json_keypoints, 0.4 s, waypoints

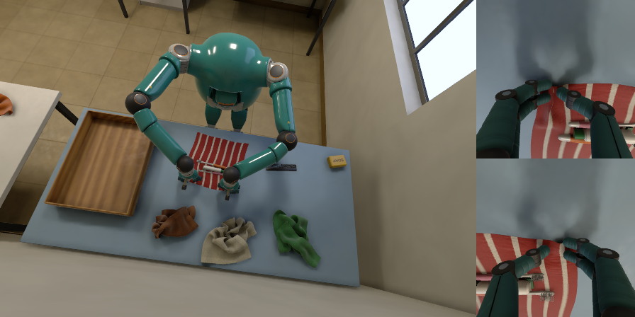R 563 -111 15, -1 -1 -100, 1 -100 1, 20, tips 0 -18 142, 12 19 144, -12 19 145. L 584 89 13, 1 1 -100, -6 -100 -1, 7, tips 0 10 140, 12 -14 143, -12 -15 142. Base. Camera 864 63 1117, -38 5 -92, -12 99 10
{"right": {"points": [564.3, -110.0, 135.0, 563.3, -91.0, 14.9, 563.6, -130.6, 15.1], "thumb": [0.0, -17.6, 142.1], "index": [11.5, 19.1, 144.4], "middle": [-11.5, 19.2, 144.5]}, "left": {"points": [583.1, 88.0, 133.5, 583.0, 75.6, 13.4, 584.7, 102.3, 13.6], "thumb": [0.0, 9.7, 139.6], "index": [11.5, -13.7, 142.7], "middle": [-11.5, -14.6, 142.5]}, "base": [0.0, 0.0, 0.000]}

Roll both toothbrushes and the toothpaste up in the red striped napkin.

{"right": {"points": [564.2, -106.2, 135.7, 563.2, -83.3, 15.6, 563.5, -130.4, 15.9], "thumb": [0.0, -20.5, 144.7], "index": [11.5, 20.9, 146.0], "middle": [-11.5, 20.6, 146.0]}, "left": {"points": [582.0, 83.8, 134.3, 581.4, 60.7, 14.1, 584.4, 108.7, 14.5], "thumb": [0.0, 20.5, 144.6], "index": [11.5, -20.9, 146.1], "middle": [-11.5, -21.5, 146.0]}}
